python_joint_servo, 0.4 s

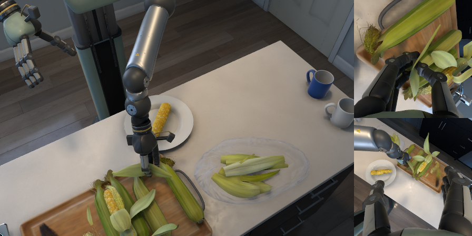R joints 2 112 28 133 -56 13 -156, 503 -282 461, 63 28 -72, 57 -80 19, 126, tips 0 -75 145, 23 74 147, 0 74 147, -23 74 147. L joints 84 -18 -108 32 -53 -6 -72, 722 -145 102, 44 -14 -89, 71 -55 44, 0, tips 0 9 146, 23 4 145, 0 -7 148, -23 3 144. Torso joints 888. Camera 1214 -322 1063, -52 30 -80, 51 86 -1
right.servo_j([0.044, 1.959, 0.495, 2.319, -0.972, 0.228, -2.723])
right.gripper.move(0.126)
right.move_thumb(0.000, -0.075, 0.145)
right.move_index(0.023, 0.074, 0.147)
right.move_middle(0.000, 0.074, 0.147)
right.move_ring(-0.023, 0.074, 0.147)
left.servo_j([1.458, -0.322, -1.889, 0.558, -0.929, -0.104, -1.258])
left.gripper.move(0.000)
left.move_thumb(0.000, 0.009, 0.146)
left.move_index(0.023, 0.004, 0.145)
left.move_middle(0.000, -0.007, 0.148)
left.move_ring(-0.023, 0.003, 0.144)
torso.move(0.888)

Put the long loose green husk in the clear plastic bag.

right.servo_j([0.044, 1.959, 0.494, 2.318, -0.973, 0.228, -2.724])
left.servo_j([1.551, -0.278, -1.832, 0.662, -1.011, -0.109, -1.217])
left.move_thumb(0.000, -0.006, 0.138)
left.move_index(0.023, 0.007, 0.144)
left.move_middle(0.000, 0.004, 0.143)
left.move_ring(-0.023, 0.005, 0.143)
